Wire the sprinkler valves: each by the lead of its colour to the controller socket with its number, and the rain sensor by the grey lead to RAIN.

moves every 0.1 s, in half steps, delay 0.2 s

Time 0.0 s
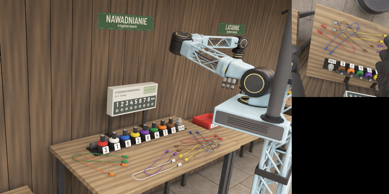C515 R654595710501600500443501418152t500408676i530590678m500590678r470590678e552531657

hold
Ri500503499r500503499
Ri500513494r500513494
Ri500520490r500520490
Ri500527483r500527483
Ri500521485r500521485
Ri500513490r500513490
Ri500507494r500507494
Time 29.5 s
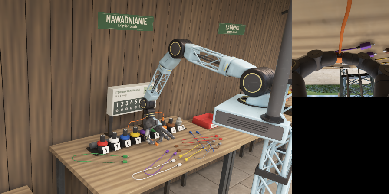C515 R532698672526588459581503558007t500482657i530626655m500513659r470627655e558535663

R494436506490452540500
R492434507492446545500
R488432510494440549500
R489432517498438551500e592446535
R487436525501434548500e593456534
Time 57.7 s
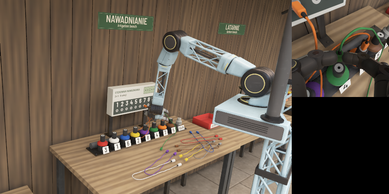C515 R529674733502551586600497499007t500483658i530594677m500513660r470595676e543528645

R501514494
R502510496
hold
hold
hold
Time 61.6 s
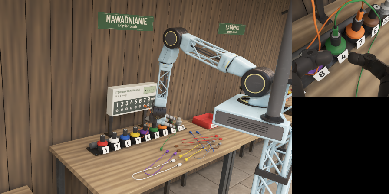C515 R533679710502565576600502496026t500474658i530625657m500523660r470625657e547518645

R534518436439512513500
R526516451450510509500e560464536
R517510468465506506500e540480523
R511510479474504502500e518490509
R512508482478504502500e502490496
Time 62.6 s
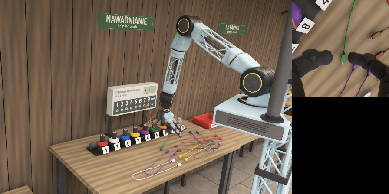C515 R543685690499597524598506480026t500474658i530625657m500523660r470625657e558506650

R514512474474506502500e430534436
R514514474471506503500e468530479
R517516473470506502500e492524507
R518526466463508501500e497538523
R515540458456512502500
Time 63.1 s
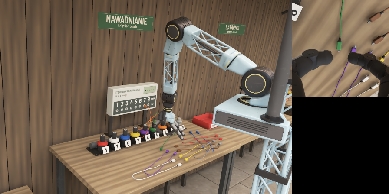C515 R546688683497600502596503474026t500474658i530625657m500523660r470625657e546512639

R502548474452512501500
R486548506453510500500
R472544531462508500500
R466538538470506500500
R474524532481504501500
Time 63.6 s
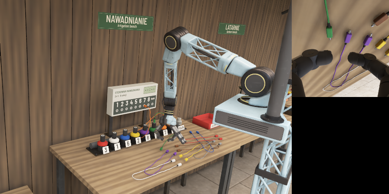C515 R546698678497594466594491466026t500474658i530625657m500523660r470625657e545533649

hold
hold
hold
R500500500
R499504502
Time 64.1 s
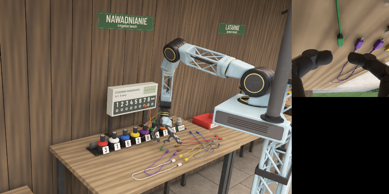C515 R542702682496590456593488465026t500474658i530625657m500523660r470625657e546541653

R503520499500498500500
R505538498500494500500
R508550498502492501500
R504546500502492501500
R504532497
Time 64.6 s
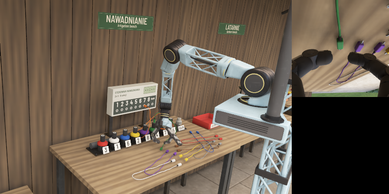C515 R542707682497590456594488468026t500474658i530625657m500523660r470625657e546546655

R500518500
hold
Ri500499501
R501502498
hold
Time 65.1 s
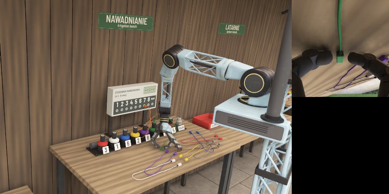C515 R543713682498590456595488470026t500474658i530626656m500523660r470625657e546550655

hold
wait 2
Rt500504500m500496500
Rt500505500m500495500
Rm500495500
Rt500504500m500495500
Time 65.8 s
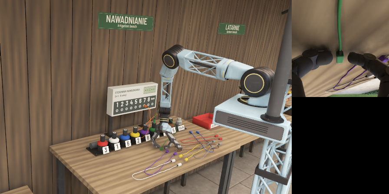C515 R543713682498590457595487470022t500476658i530626656m500521660r470625657e546551655

Rt500503500m500495500
Rt500503500m500495500
Rt500504500m500495500
Rt500503498i500498502m500494497r500499501
Rt500509494i500495505m500484490r500493506
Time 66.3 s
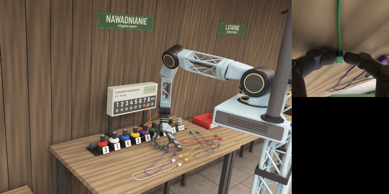C515 R543713682498590457595487470010t500481659i530626656m500515661r470625657e546551655

Rt500515489i500491508m500475482
Rt500516489i500491508m500474481r500492506
Rt500517489i500491508m500473482r500492506
Ri500490508r500492506
Ri500490508r500492505
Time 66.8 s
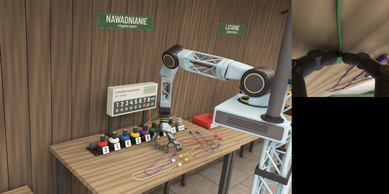C515 R543713682499590457594487470007t500482657i530624658m500513659r470615664e545551654

Rr500492505
Ri500493506r500492505
Rr500492505
Ri500492506r500492504
R498502499i500490508r500494503
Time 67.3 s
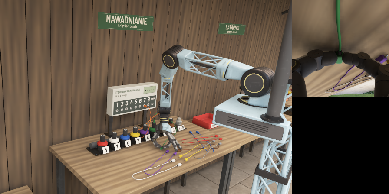C515 R543713682499590457594486470007t500482657i530623658m500513659r470603672e545551654

Ri500491507r500495502
R498498499t500517489i500492506r500496502
R498488499
R496474498
R498460499i500492506
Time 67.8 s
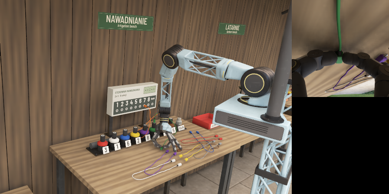C515 R543712682499590457594487470007t500482657i530620661m500513659r470595676e545550654

R500464500t500516490i500492505m500475484r500499500
R499478502t500512493i500492505m500480489r500496501
R500496500t500509495i500492505m500485493r500495502
Rt500508496i500492505m500487494r500498501
Ri500492505r500501500
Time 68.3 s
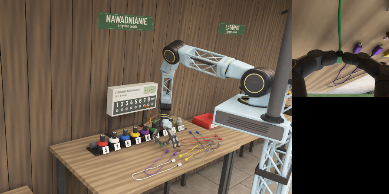C515 R543706682498590457595488470007t500482658i530608669m500513659r470591677e546544653

Ri500492504r500503499
Ri500510494m500487493r500510496
Ri500517489r500517491
Ri500517489r500517490
Ri500514489r500517489
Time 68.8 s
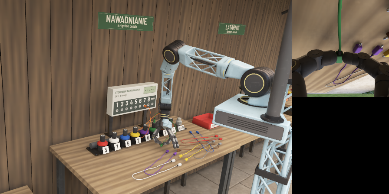C515 R543706682498590457595488470008t500482658i530610668m500513660r470601674e546544654

Ri500510492r500516488
Ri500507494r500514489
Ri500504497r500510492
hold
hold
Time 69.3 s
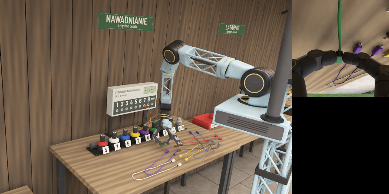C515 R543706682498590457595488470008t500482658i530626656m500513660r470625657e546544654

hold
R500478500505506503500
R500456500511514506500
R497442501518524509500
R495444502520532513500
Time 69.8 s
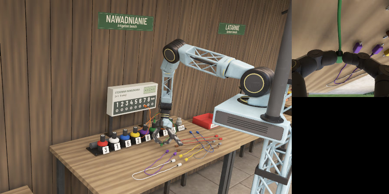C515 R543702682494591460593491466008t500482658i530626655m500513660r470627655e547538653

R485444508523540517500
R479444514524544519500
R474450515519544519500
R473456517515544519500
R470460518512542520500e571448533
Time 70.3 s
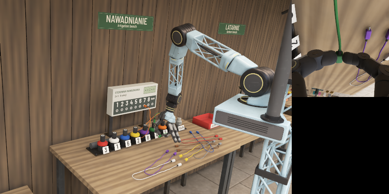C515 R538688685471594484576513436008t500482658i530626655m500513660r470627655e558515655

R470458518509544521500e563456527
R469458520507546522500e529470504
R465462520504546522500e481482472
R454454527500554525500e470484463
R443446535494566528500
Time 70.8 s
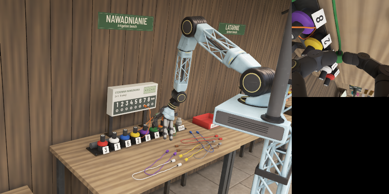C515 R530678691452588506543529414007t500482658i530626655m500513660r470627655e567505657

R435438545485574528500
R430436546478574524500
R426440549472570519500
R425446551468566513500
R429458553469560504500
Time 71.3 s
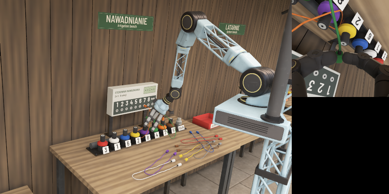C515 R513663701445580526480517404008t500482658i530626655m500513660r470627655e568497653

R433468553471552498500
R440488549473544495500
R448506547474538493500
R458522545479532493500
R465528540485524494500
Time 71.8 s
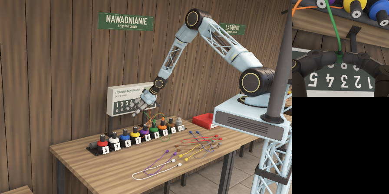C515 R497657714458587526439495421008t500482658i530626655m500513660r470627655e575499659

R476522524493512496500
hold
R502500501500500500500
hold
R500500500
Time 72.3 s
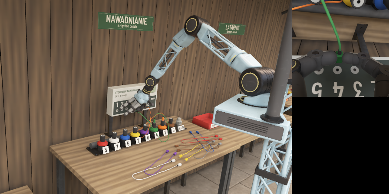C515 R492662719464590524431491429008t500482658i530626655m500513660r470627655e575506664

hold
R496496503
R490490510
R484486517
R488490514
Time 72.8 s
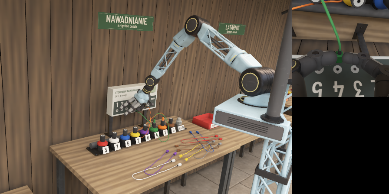C515 R491661720464590524431491429008t500482658i530626655m500513660r470627655e575506665

R494496508
hold
hold
hold
hold
R498498504
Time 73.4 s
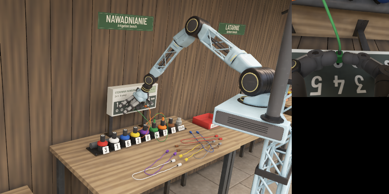C515 R490660722464590524431491428008t500482658i530626655m500513660r470627655e576507666

R494498506
R494500508
R494500508
R494500508
R493500510
R491500509
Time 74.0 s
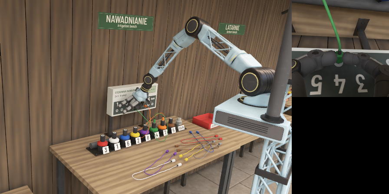C515 R489660724464590524431491429007t500482658i530626655m500513660r470627655e576508666

R491500509
R491500509502500501500
R499500502500500500500
R498500499
hold
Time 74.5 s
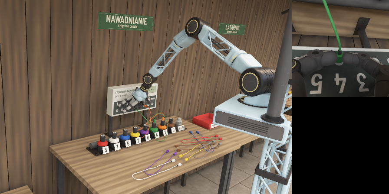C515 R488660724464590525431492429007t500482658i530626655m500513659r470627655e576509666

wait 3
Rt500507496m500488494
R496500503t500503499m500494498
Rt500499500m500499500
Rm500501500
hold
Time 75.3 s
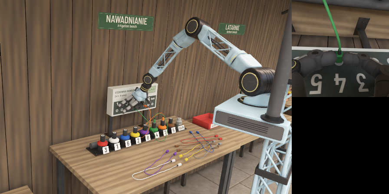C515 R488660724464590524430491429009t500481658i530626655m500514660r470627655e576509667

Rt500499500m500501500
R500498500t500498500m500502500
R503492499t500494500m500507500
R506482497503502504500t500492500i500499501m500509500r500499501
R511474492503504506500t500495500m500506500
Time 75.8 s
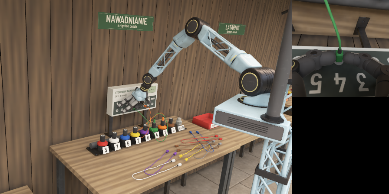C515 R488659724464590524431491429015t500478658i530626655m500517660r470627655e576509667

R512468490502506508500t500498500i500499501r500499501
R513466493502506510500i500499501r500499501
R513468493502506510500t500501500
R511470492502506508500
R506480494
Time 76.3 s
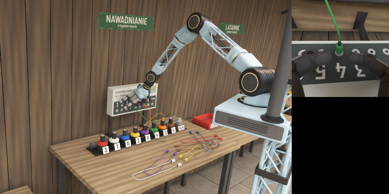C515 R491652723459587528428488432026t500474658i530625657m500523660r470625657e578500662

R502492496
hold
hold
hold
hold
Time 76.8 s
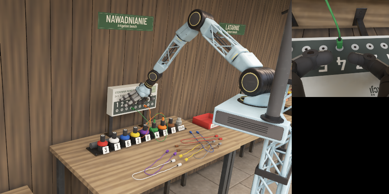C515 R492649722458586529427487433025t500475658i530625657m500523660r470625657e578497660

hold
Rt500492508m500508507
Rt500475518m500529518
Rt500451520m500552519
Rt500446511m500555509
Rt500458501
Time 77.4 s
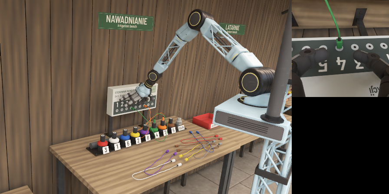C515 R491649722458586529427487433079t500451676i530625657m500553679r470625657e578497661

Rt500477496m500517497
Rt500490497
hold
Rt500502499i500501499m500502498r500501499
Rt500501499m500493501
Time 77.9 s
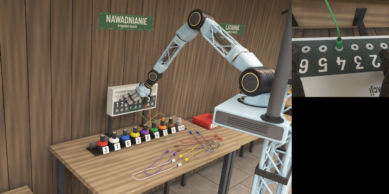C515 R491649722458586529427487433152t500408676i530625657m500590678r470625657e578497661

Rt500523508m500481506r500501499
Rt500529508i500502498m500481505r500502498
Rt500529507m500481504
Rt500529505m500481503
Rt500523502m500481502
